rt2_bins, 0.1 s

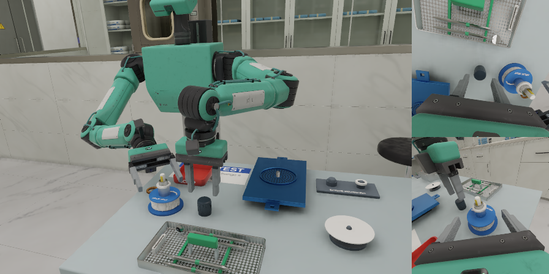R 725 196 56, 66 64 -38, 70 -71 1, 98. L 752 327 69, -1 -2 -100, 0 -100 2, 52. Base. Camera 1339 556 419, -89 -32 -33, -33 94 -5

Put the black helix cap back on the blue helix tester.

0 133 132 123 128 128 128 28 128 128 120 128 129 128 142 128 128 128
